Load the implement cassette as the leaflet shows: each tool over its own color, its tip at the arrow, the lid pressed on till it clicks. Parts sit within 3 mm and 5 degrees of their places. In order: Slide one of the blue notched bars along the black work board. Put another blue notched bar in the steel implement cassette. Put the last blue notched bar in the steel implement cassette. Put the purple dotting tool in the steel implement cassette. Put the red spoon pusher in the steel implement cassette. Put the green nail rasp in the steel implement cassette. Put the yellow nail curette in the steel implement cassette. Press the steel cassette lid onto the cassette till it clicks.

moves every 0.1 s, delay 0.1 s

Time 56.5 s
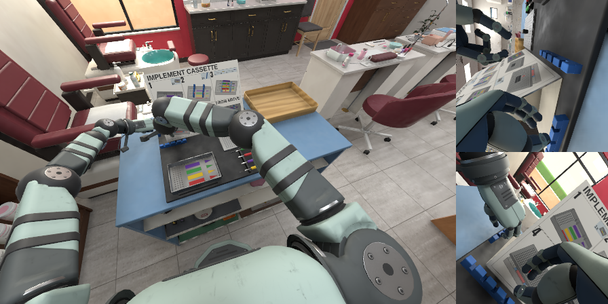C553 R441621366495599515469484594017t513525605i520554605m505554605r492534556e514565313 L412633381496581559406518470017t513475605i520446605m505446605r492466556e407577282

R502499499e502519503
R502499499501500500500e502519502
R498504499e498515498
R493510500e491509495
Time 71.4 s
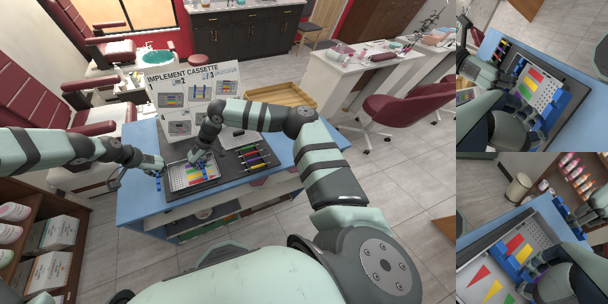C553 R474636333518598507408519465007t513530605i520550605m505549605r492536547e549569324 L435627317477597504408479467007t512470605i520450605m505450605r492464547e411524262

R501501498501500502500
R499500497500500503500
R500500498498500507500
R502500499495499513500e522517500
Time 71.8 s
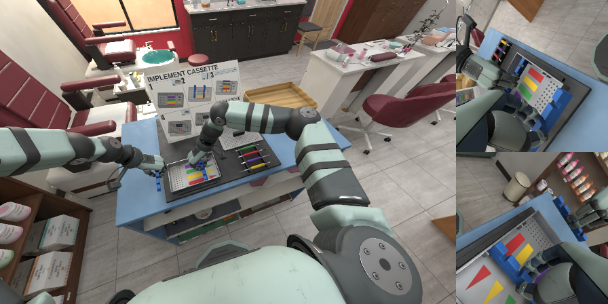C553 R474637333514599507407516465007t513529605i520549606m506549605r492536547e551570324 L435627317477597504408479467007t512470605i520450605m505450605r492464547e411524262

R504501500495499513500
R504503500497500509500
R502503499499500505500
R501504499
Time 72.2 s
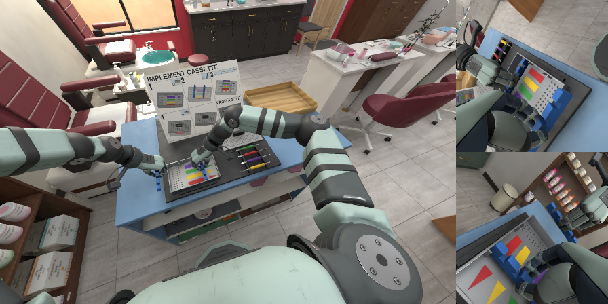C553 R475638333498600502407499465007t513529605i520549606m506549605r492536547e559576324 L435627317477597504408479467007t512470605i520450605m505450605r492464547e411523262

R501505499
R501506499
R501505499
hold
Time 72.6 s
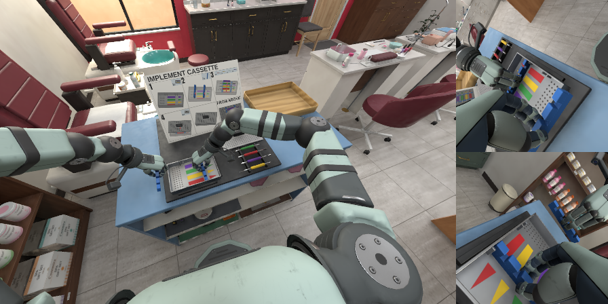C553 R475640333497600502407498464007t512529605i520549606m506549605r492536547e561578324 L435627317477597504408479467007t512470605i520450605m505450605r492464547e411523262

hold
Rt500507498i499496499m500497499
Rt500501500i500499500m500499500
Rt500499500i500501500m500501500
hold
Rt500499500i500501500m500501500
Rt500499500i500501500m500501500
Rt500496500i500504500m500505500
Rt500494499i500506499m500506499r500499503
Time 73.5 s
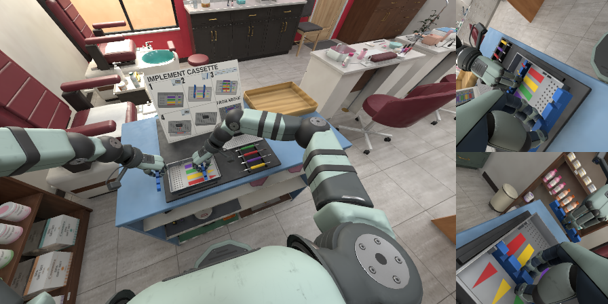C553 R475641333498600502407498464012t512527605i520551606m506551606r492536547e560578324 L435627317477597504408479467007t512470605i520450605m505450605r492464547e411523262

Rr500499504
Rt500497500i500503500r500499504
Rt500499500r500499505
Rm499500500r500499504
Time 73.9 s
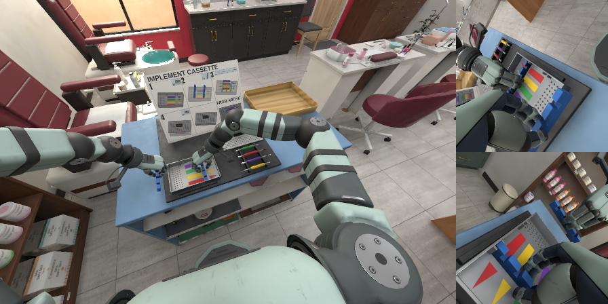C553 R475641333498600502407498464023t512522604i520557605m506557605r492535551e560578324 L435627317477597504408479467007t512470605i520450605m505450605r492464547e411523262

hold
Rr500500502
R501498499 L503500500
R501496499 L508501502
R501492499 L515502505
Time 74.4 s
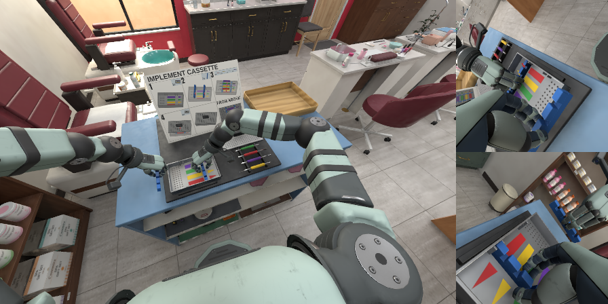C553 R475641333498600502407498464022t512522604i520557606m505557605r492534555e561578324 L435627317477597504408479467007t512470605i520450605m505450605r492464547e411524262

R501486500 L524504508
R503481500499502500500e501494501 L530505510501499500500
R508475501499507500500e510494498 L532505511
R517476502500515501500 L529504510
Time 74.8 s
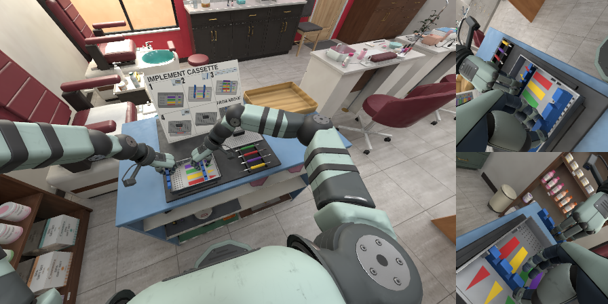C553 R475636333497600501406498465022t512522604i520557606m505557605r492534555e561576324 L443629320477597504408479467007t512470605i520450605m505450605r492464547e416525268

R529483504500525501500 L522503506
R538492506499533501500 L514501504
R541497507499537502500 L507500501
R541499508500537502500e542507480
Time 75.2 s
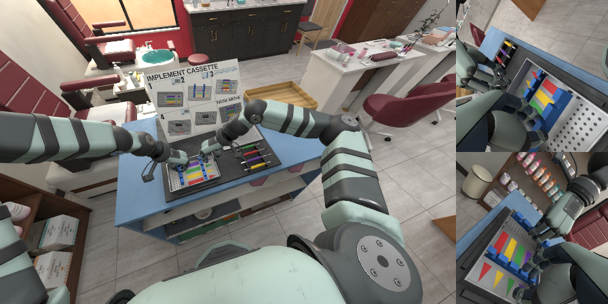C553 R484627335497600502400497494022t512522604i520557606m505557605r492534555e577574320 L454630324476597505408479466007t512470605i520450605m505450605r492464547e422526272

R540500508500537502500
R540501507500536502500
R540500507500537501500
R539499507501537501500
